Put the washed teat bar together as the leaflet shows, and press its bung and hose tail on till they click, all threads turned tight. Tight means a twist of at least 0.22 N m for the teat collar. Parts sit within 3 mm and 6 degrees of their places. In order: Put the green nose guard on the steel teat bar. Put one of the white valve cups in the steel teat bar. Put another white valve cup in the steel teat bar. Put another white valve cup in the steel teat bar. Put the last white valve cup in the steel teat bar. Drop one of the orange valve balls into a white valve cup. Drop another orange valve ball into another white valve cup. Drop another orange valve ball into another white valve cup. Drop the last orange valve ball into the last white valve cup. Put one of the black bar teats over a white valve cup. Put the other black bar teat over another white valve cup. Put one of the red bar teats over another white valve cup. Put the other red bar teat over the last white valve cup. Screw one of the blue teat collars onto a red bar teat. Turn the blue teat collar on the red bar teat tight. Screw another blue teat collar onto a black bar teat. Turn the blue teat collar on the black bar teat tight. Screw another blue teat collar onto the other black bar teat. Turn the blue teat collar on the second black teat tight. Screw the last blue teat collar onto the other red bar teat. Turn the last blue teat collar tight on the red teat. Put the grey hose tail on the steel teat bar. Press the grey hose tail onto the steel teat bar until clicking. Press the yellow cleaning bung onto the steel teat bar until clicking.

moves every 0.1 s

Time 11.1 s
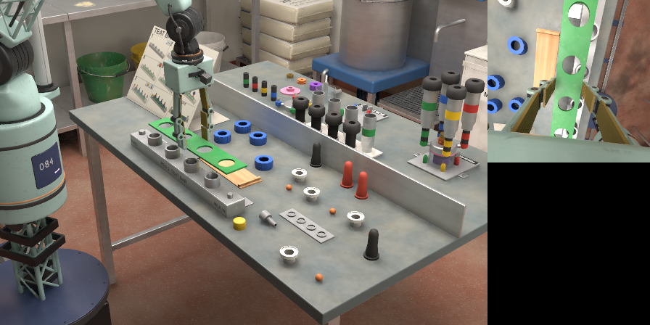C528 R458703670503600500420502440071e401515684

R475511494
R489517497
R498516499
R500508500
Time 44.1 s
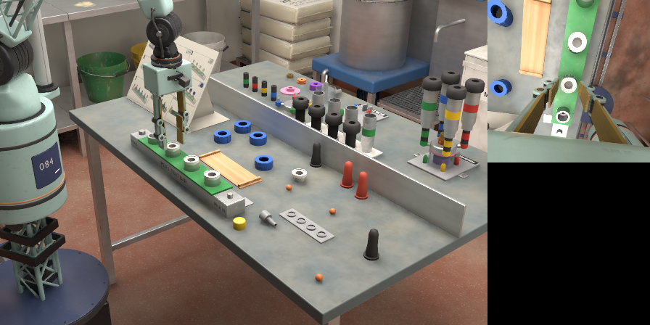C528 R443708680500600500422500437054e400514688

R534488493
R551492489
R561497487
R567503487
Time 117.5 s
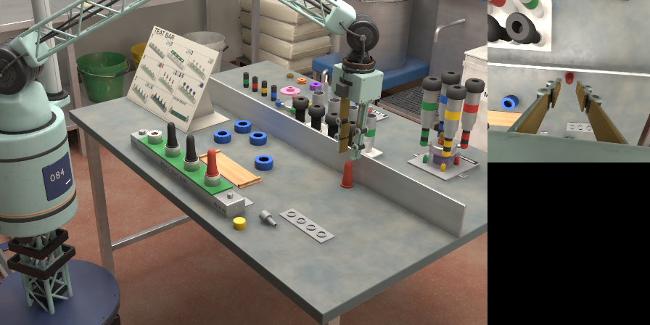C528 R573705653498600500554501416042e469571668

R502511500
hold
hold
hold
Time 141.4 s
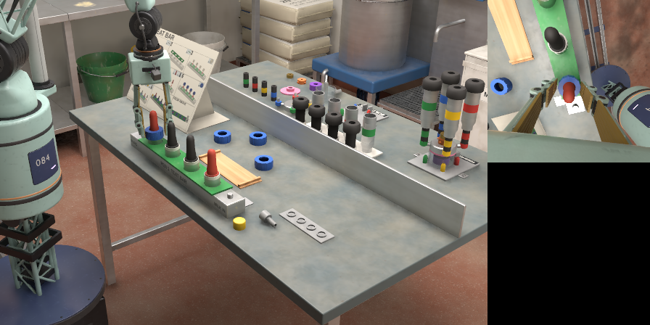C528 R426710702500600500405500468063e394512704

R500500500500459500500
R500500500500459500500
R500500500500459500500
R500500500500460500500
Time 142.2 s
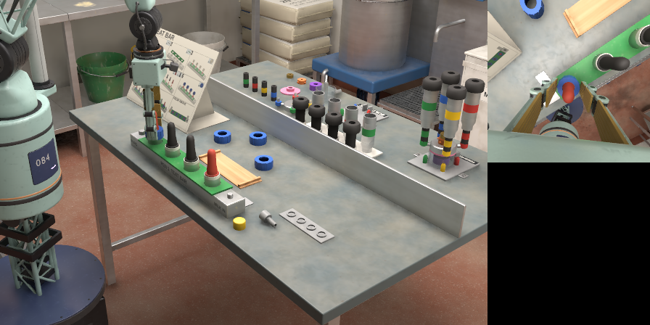C528 R426710702500600500498500400063e394512704

R500500500500459500500
R500500500500459500500
R500499500500460500500
R500500500500460500500
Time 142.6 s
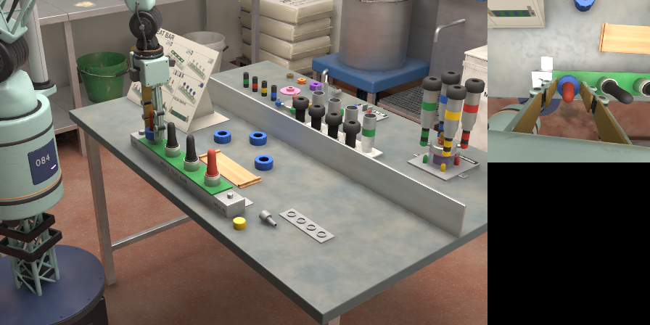C528 R426710702500600500557500418063e394512704

R500500500500459500500
R500500500500459500500
R500500500500459499500
R500500500500460499500
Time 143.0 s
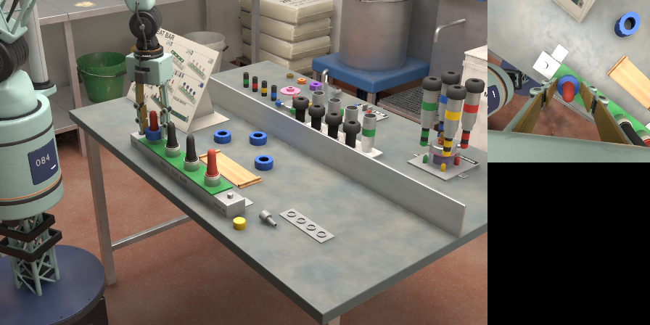C528 R426710702500600500594500466063e394512704

R500500500500460500500
R500500500500459500500
R500500500500459500500
R499500500500459500500
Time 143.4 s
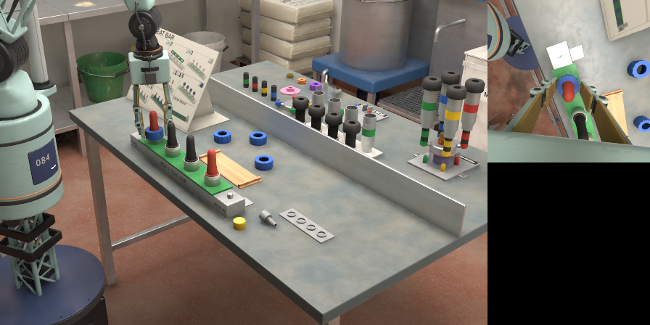C528 R426710702500600500596500526063e394512704

R500500500500459500500
R500500500500459500500
R500500500500460500497
R500500500499460500500
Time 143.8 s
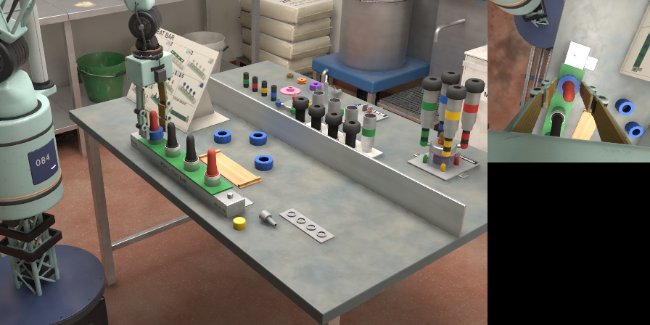C528 R426710702500600500563500577063e394512704

R500500499500462500500
R500500500500476500500
hold
hold
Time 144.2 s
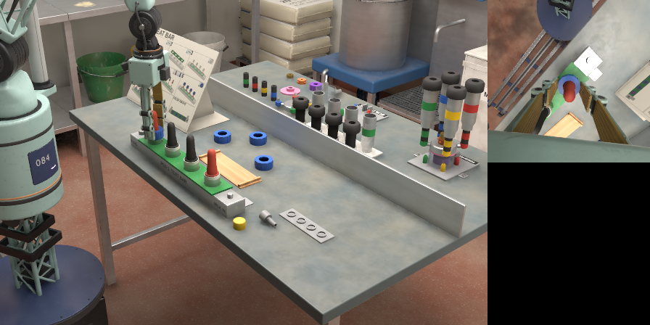C528 R426710702500600500531500595060e394512704

R500500500500501500491
hold
hold
hold
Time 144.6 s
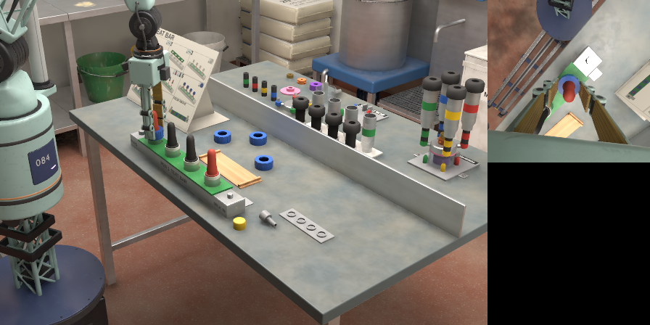C528 R426710702500600500532500595055e394512704

R500500500500503500500
R500500500500517500500
R500500500500532500500
R500500500500540500500
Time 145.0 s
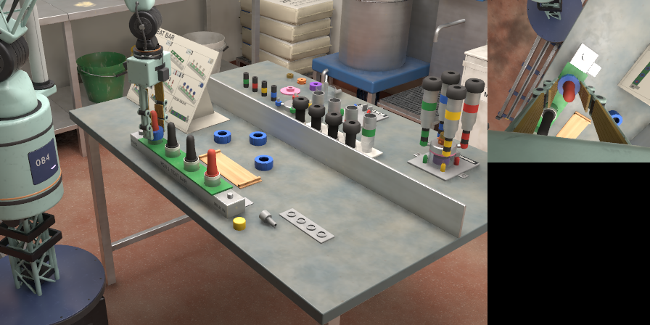C528 R426710702500600500554500584055e394512704

R500500500500541500500
R500500500500541500500
R500500500500541500500
R501500501500541500500
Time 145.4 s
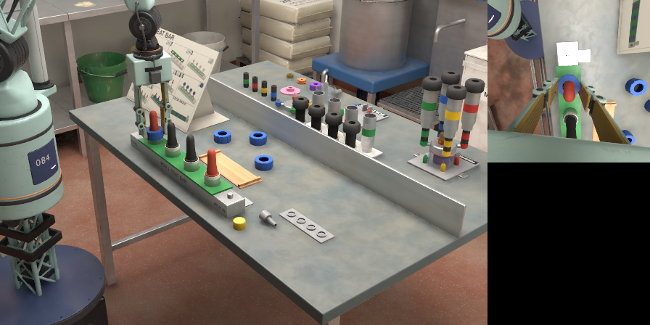C528 R426710701500600500593500537055e394512704

R501500501500540500500
R501500501500540500500
R501500501500541500500
R501500501500541500500
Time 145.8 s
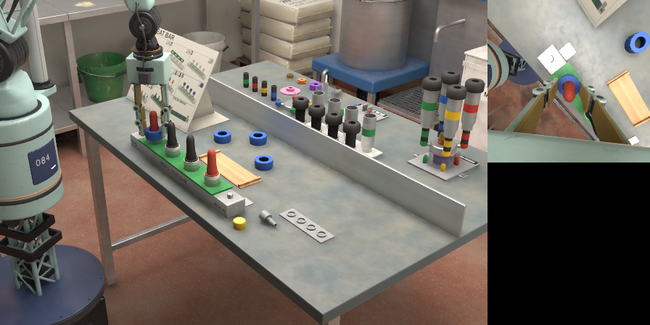C528 R426711701500600500597500476055e394512704

R502500501500540499500
R502500501501540499500
R502500500501541499500
R502500500500541499500
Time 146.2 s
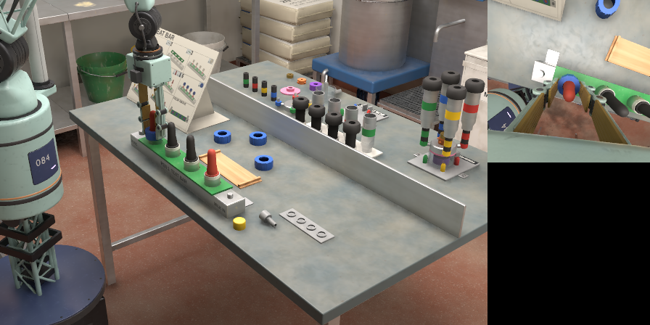C528 R426711702500600500566500425055e394512704

R502500500500541500500
R502500500500541500500
R502500500500541499500
R502500500500541499500
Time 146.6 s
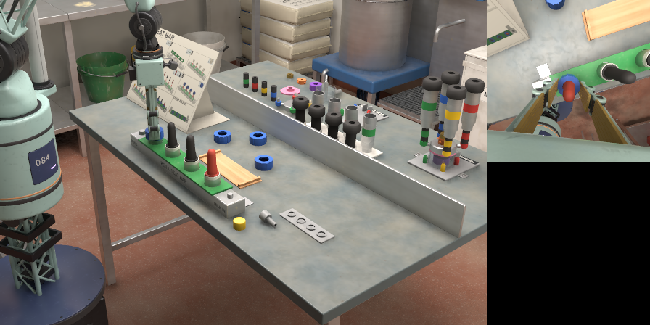C528 R426711702499600500510500401055e394513704

R503500499500541499500
R503500499500541499500
R502500499500540499500
R502500499500540499500
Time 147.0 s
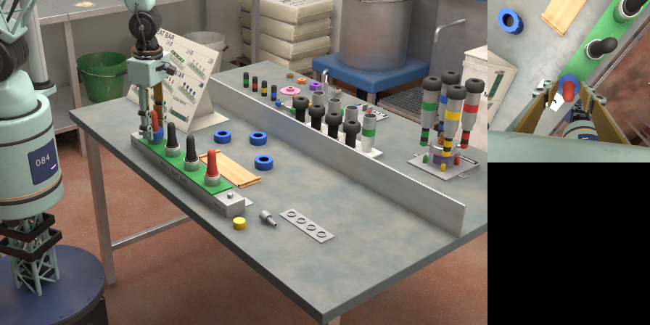C528 R426711702499600500451500413055e394513704

R502500499499541499500
R502500498499541500500
R502500498500541500500
R502500498500541500500
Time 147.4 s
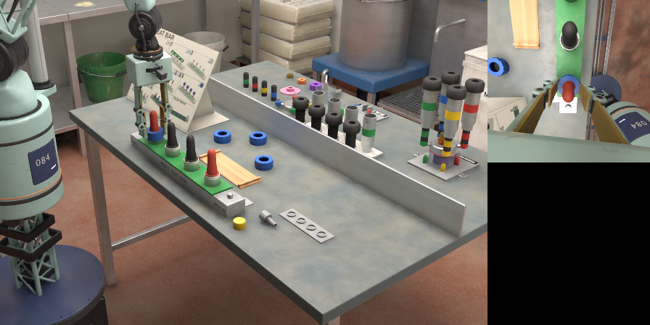C528 R426711702499600501410500457055e394513704

R502500498499541500500
R501500498499541500500
R501500498499540500500
R501500498499541500500
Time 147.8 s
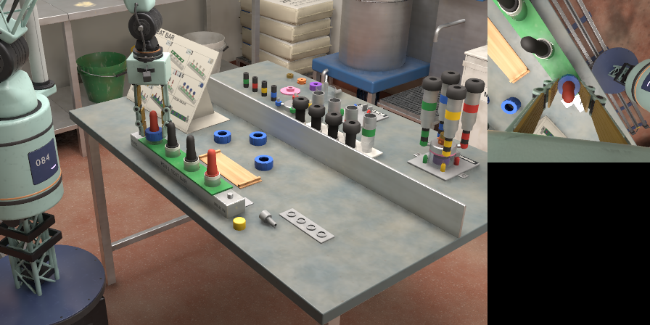C528 R426711702500600501401500517055e394513704

R501500498499541500500
R501500498500541500500
R500500498500541500500
R500500498500540500500
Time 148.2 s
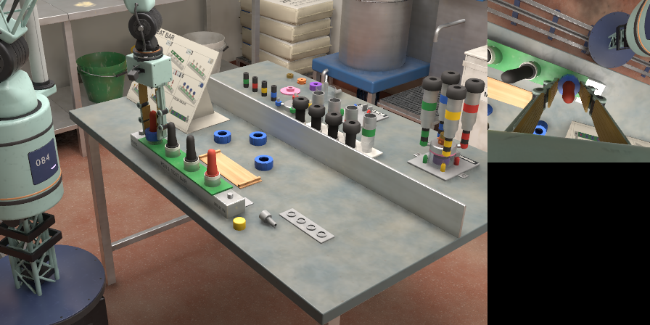C528 R426711702500600501430500571055e394513704

R500500498499541500500
R500500499500540501500
R500500499500531500500
R500500499500515500500
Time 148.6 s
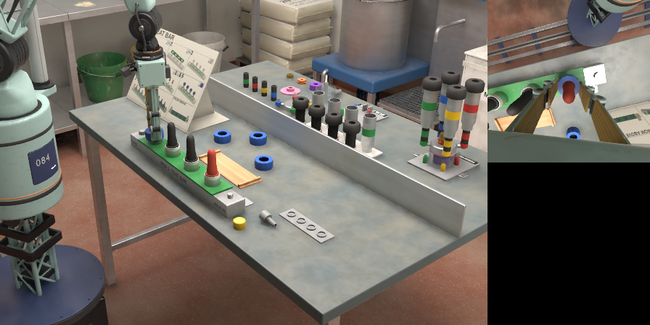C528 R426711702500600500478500597055e394513704

hold
hold
R500500499500499500510
R500500499499499500508
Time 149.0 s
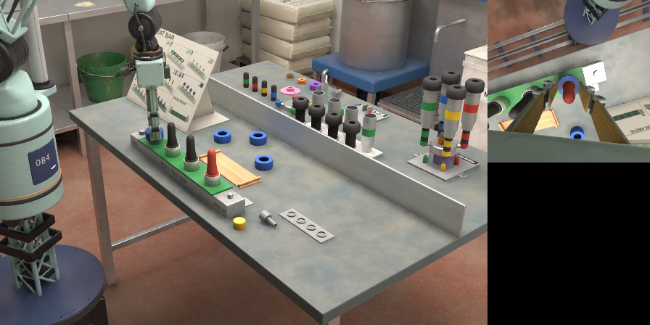C528 R426711702500600500481500598057e395513704

hold
hold
R500500500500496500500
R500500500500482500500
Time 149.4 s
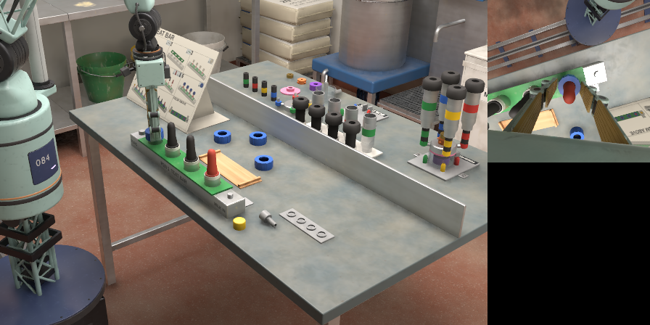C528 R426711702500600500478500598063e395513704

R500500500500467500500
R500500500500460500500
R500500500500460501500
R500500500500460501500
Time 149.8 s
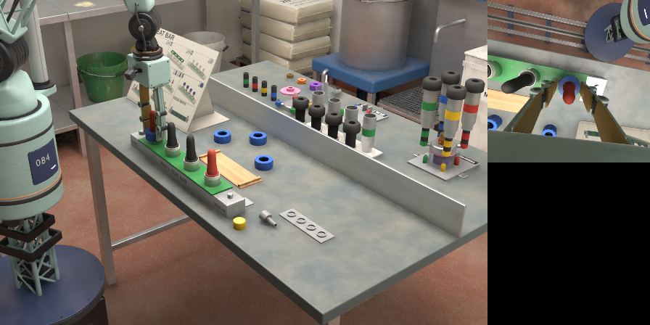C528 R426711702500600500431500572063e395513704

R500500500500460500500
R500500500500460500500
R500500500500460500500
R500500500500460500500
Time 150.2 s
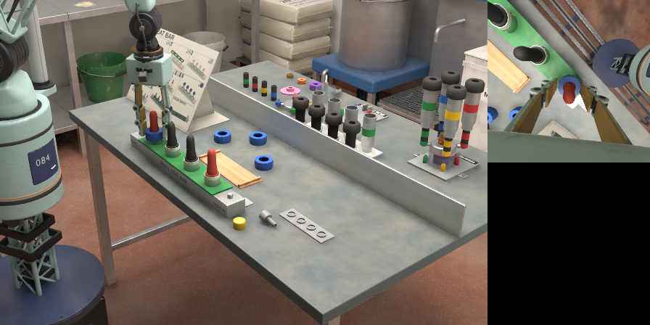C528 R426711702500600500402500520063e395513704

R499500500500460500500
R500500500500460500500
R500500500500460500500
R500500500500460500500
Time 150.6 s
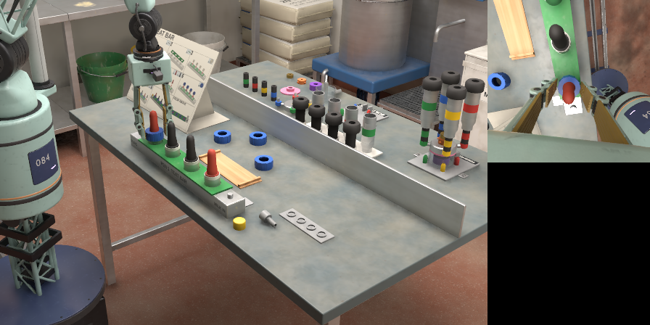C528 R426711702500600500408500460063e395513704

R500500500500460500500
R500500500500460500500
R500500500500460500500
R500500500500460500500
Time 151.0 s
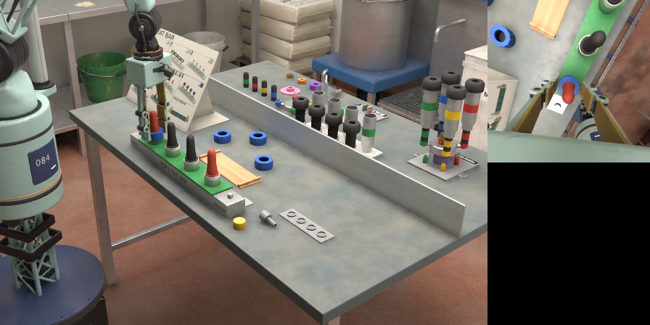C528 R426711702500600500447500415063e395513704

R500500500500460500500
R500500500500460500500
R500500500500460500500
R500500500500459500500
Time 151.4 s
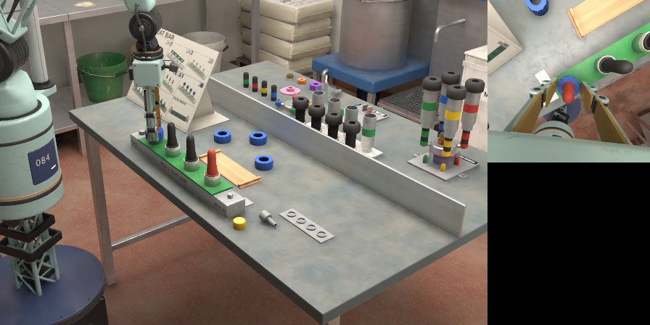C528 R426711702500600500505500400063e395513704

R500500500499460500500
R500500500499460500500
R500500500500460500500
R500500500500460500500
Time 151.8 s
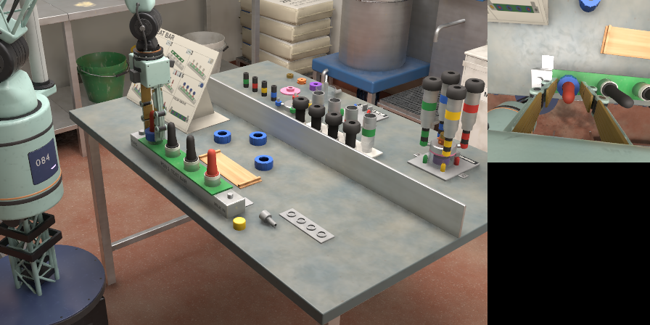C528 R426711702500600500562500421063e395513704

R500500500500460500500
R500500500500460500500
R500500500500460500500
R500500500500460500500
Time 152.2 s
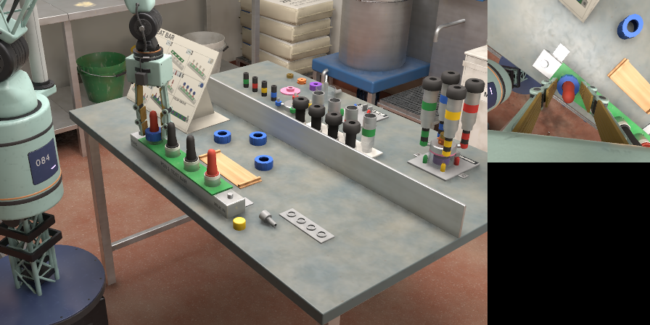C528 R426711702500600500595500470063e395513704

R500500500500460500500
R500500500500460500500
R500500500500460500497
R500500500500460500500
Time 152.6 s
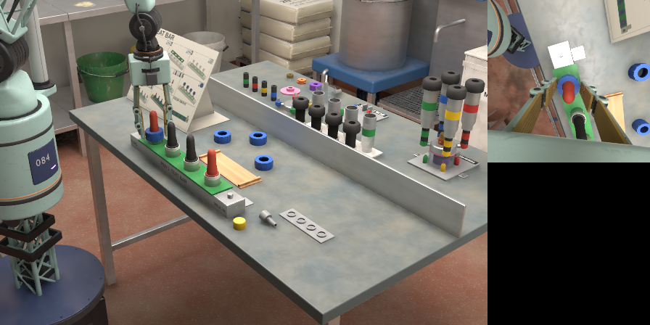C528 R426711702500600500595500530062e395513704

R500500500500461500500
R500500500500471500500
R500500500500487500500
R500500500500497500500
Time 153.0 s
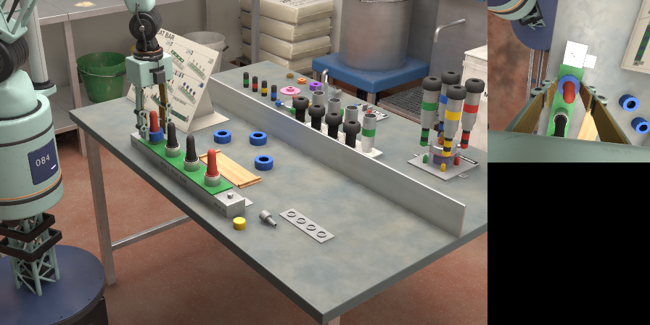C528 R426711702500600500575500566061e395513704

R500500500500500500489
hold
hold
hold
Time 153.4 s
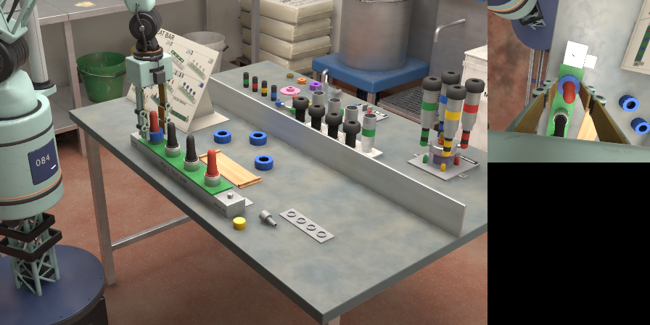C528 R426711702500600500575500566055e395513704

hold
R500500500500511500500
R500500500500528500500
R501500500500538500500
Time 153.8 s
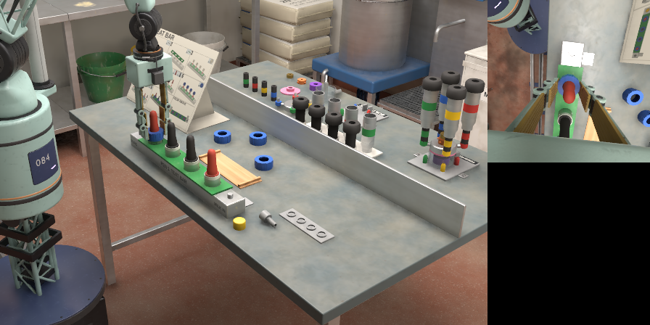C528 R426711702500600500586500551054e395513704

R501500500500541500500
R501500500500540500500
R501500500500540500500
R501500501500541500500
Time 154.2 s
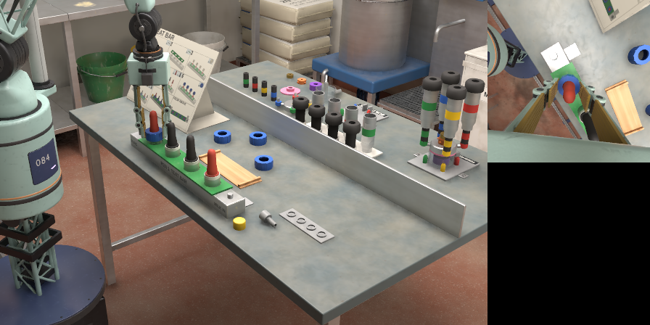C528 R426711701500600500600500492054e395513704

R501500501500541500500
R501500500500541500500
R502500500500541500500
R502500500500540499500
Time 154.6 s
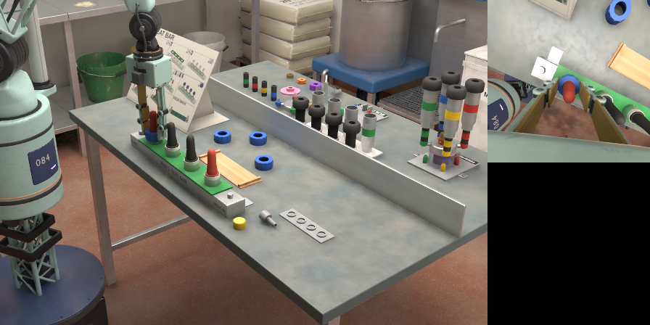C528 R426711702499600500576500435054e395513704

R502500500500540499500
R502500500500541499500
R502500500500541499500
R502500500500541499500
